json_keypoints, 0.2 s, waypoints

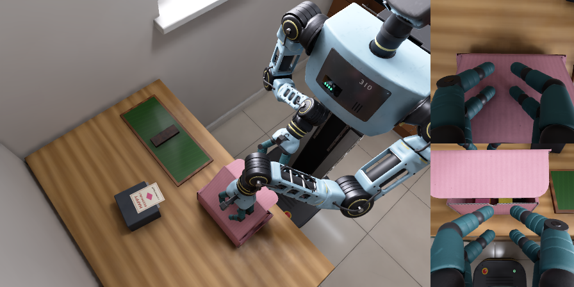R 359 -25 162, 72 0 -70, 1 -100 0, 19, tips 18 -18 131, 19 17 131, -19 18 131, -19 -18 131. L 539 17 152, 28 0 -96, 1 -100 0, 19, tips 18 18 132, 19 -17 131, -19 -18 131, -19 18 131. Base. Camera 776 160 1079, -32 -33 -89, -77 64 4
{"right": {"points": [272.9, -25.0, 245.1, 358.9, -4.9, 161.5, 359.2, -44.3, 161.6], "thumb": [18.5, -18.1, 131.1], "index": [18.6, 17.5, 130.9], "middle": [-18.6, 17.7, 130.9], "ring": [-18.6, -18.1, 130.8]}, "left": {"points": [505.7, 17.0, 267.5, 539.2, -2.3, 152.2, 538.8, 36.9, 152.2], "thumb": [18.4, 18.0, 131.5], "index": [18.6, -17.4, 131.2], "middle": [-18.6, -17.6, 130.9], "ring": [-18.6, 18.0, 131.1]}, "base": [0.0, 0.0, 0.000]}

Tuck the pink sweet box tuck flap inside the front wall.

{"right": {"points": [272.7, -24.0, 248.4, 357.7, -3.6, 163.8, 358.0, -43.1, 163.8], "thumb": [18.5, -18.3, 131.2], "index": [18.6, 18.0, 131.0], "middle": [-18.6, 17.7, 131.0], "ring": [-18.6, -18.6, 130.9]}, "left": {"points": [504.4, 16.3, 255.9, 538.0, -3.2, 140.7, 537.7, 36.4, 140.7], "thumb": [18.4, 18.2, 131.6], "index": [18.6, -17.7, 131.3], "middle": [-18.6, -18.5, 131.0], "ring": [-18.6, 18.7, 131.4]}, "base": [-0.1, 0.1, 0.000]}
